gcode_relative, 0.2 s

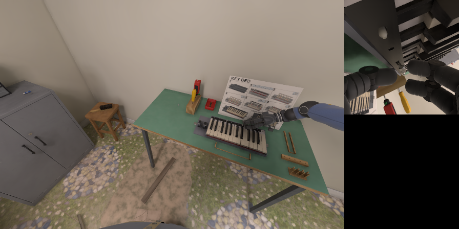R 813 -362 44, 2 87 -50, -83 29 47, 12, tips 0 -18 158, 15 17 160, -15 16 160. Base. Camera 131 1 705, 71 15 -69, 19 -98 -1

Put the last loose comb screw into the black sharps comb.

G91 G1 X0.1 Y-5.4 Z4.7 A0.0 B0.0 C0.0 S11.5
